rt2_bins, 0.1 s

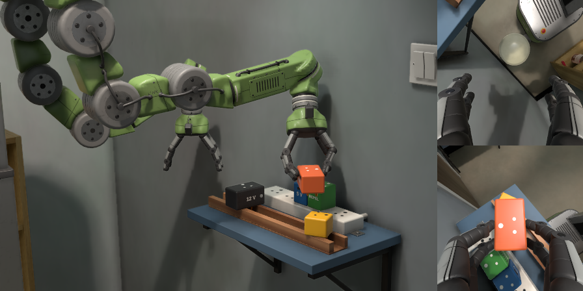R 557 -331 141, -23 -42 -87, -87 49 0, 46, tips 19 -31 146, 18 31 146, -18 31 146, -18 -31 146. L 502 130 62, 0 0 -100, -80 60 0, 126, tips 18 74 147, 18 -74 147, -18 -74 147, -18 74 147. Base. Camera -418 -1612 614, 48 84 -25, 86 -50 -2

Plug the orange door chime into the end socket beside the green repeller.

0 134 127 130 128 128 142 193 128 128 128 128 128 128 128 128 128 128 128 128 128 128 128 128 128 128 0 128 128 128 128 128 128 128 128 128 128 128 128 128 128 128
